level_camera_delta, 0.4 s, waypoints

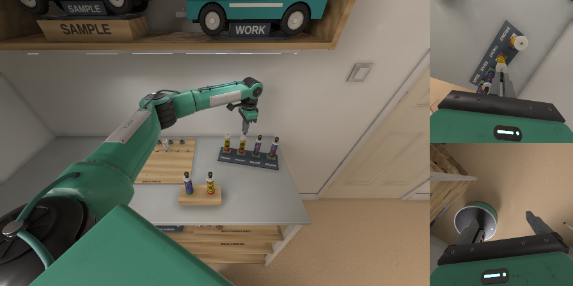R 550 514 6, 0 100 0, 86 0 -51, 110. L 146 474 632, 0 100 0, -22 0 98, 7. Base. Head 31 41. Camera 658, 0 66 75, 100 0 0

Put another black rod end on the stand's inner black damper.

R500500500500500500500 L498501501500500500493 B500500500 E499500
